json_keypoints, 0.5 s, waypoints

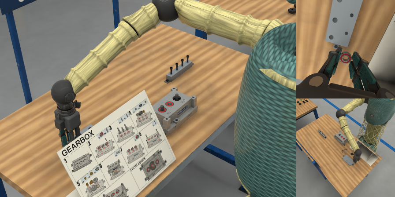R 779 159 89, 1 1 -100, -99 14 -1, 32. Base. Camera -146 1079 1242, 43 -68 -60, -86 -52 -2
{"arm": {"points": [778.1, 158.1, 208.9, 805.1, 155.0, 89.2, 753.4, 162.5, 88.7]}, "base": [0.0, 0.0, 0.000]}

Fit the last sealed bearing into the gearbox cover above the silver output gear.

{"arm": {"points": [703.2, -14.6, 272.9, 724.0, -17.5, 152.8, 681.9, -11.3, 152.9]}, "base": [0.0, 0.0, -0.001]}
